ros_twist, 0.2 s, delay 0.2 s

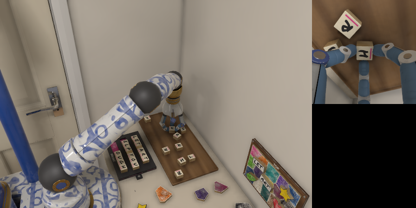R 514 317 29, 0 0 -100, -69 72 -1, 25, tips 0 -21 146, 19 12 146, -15 9 145. Camera 203 -620 934, 19 76 -62, 97 -25 -1

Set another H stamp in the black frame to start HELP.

twist: {linear: {x: -0.008, y: 0.005, z: 0.072}, angular: {x: 0.00, y: 0.00, z: 0.00}}
gripper: {position: 0.010}
thumb: {thumb_x: 0.000, thumb_y: 0.000, thumb_z: 0.000}
index: {index_x: 0.000, index_y: 0.000, index_z: 0.000}
middle: {middle_x: 0.000, middle_y: 0.000, middle_z: 0.000}
